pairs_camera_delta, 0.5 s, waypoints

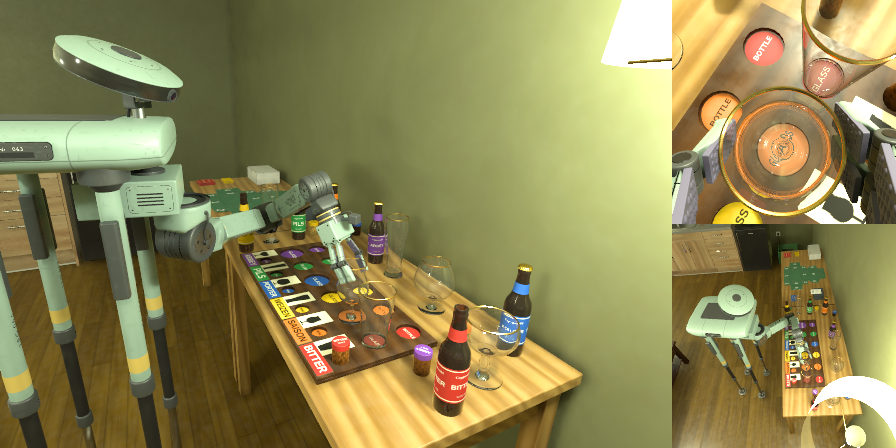R 49 124 1013, 42 91 0, -56 26 -79, 71. Base. Camera 602, 2 -95 -33

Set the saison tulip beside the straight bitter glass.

position x=+0 y=+5 z=+2 grip=-12
